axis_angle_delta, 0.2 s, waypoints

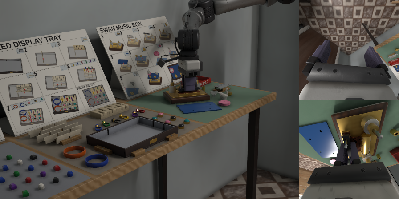R 453 -627 55, 1 0 -100, -93 -37 0, 13. L 497 -47 232, 0 0 -100, 0 -100 0, 94. Base. Camera 1998 -544 479, -95 -14 -29, -14 99 -3

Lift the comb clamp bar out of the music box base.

right position: 0.0 -0.1 2.2; rotation: 0.08 0.62 0.78 0.7; gripper: 0.0
left position: 0.0 0.0 0.0
base: 0.0 0.0 0.0
